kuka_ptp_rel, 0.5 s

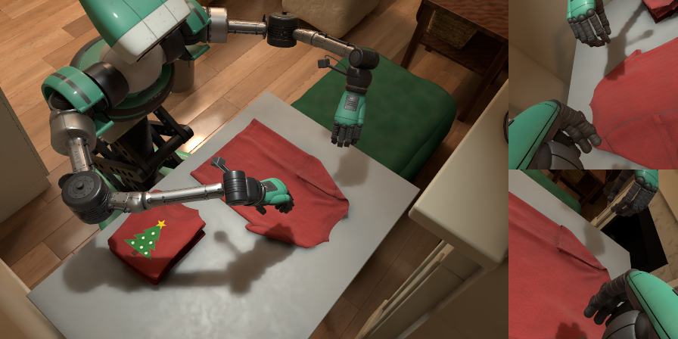R joints 110 38 -82 80 109 -65 -36, 630 -75 912, 9 1 -100, 28 96 4, 22, tips 15 28 124, 21 65 125, 4 65 125, -12 66 122, -27 68 109. L joints 102 43 -61 66 103 -84 -49, 656 219 942, 6 -1 -100, -32 95 -3, 28, tips 15 -26 124, 21 -68 125, 4 -68 125, -12 -68 122, -28 -70 109. Torso joints 127. Base. Camera 912 -602 1952, -30 47 -83, 80 60 5

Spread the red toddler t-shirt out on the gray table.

R: PTP_REL {A1 -2.87, A2 -3.38, A3 -0.07, A4 -6.24, A5 4.51, A6 -4.82, A7 -17.18}
L: PTP_REL {A1 -1.01, A2 -1.64, A3 0.12, A4 -2.95, A5 2.68, A6 -4.36, A7 -10.87}
L: GRIP(27.8)
